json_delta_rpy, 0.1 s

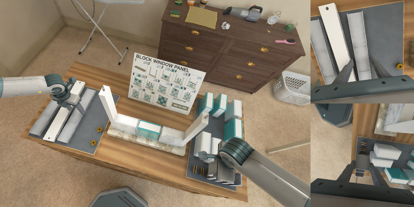R 582 -207 208, 8 -23 -97, 94 33 1, 56. L 442 564 56, 0 0 -100, 34 -94 0, 69. Base. Camera 339 33 878, 45 20 -87, 56 -82 10

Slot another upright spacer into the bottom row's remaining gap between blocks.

{"right": {"position": {"x": -6.2, "y": 19.6, "z": 9.6}, "grip": 0.36}}
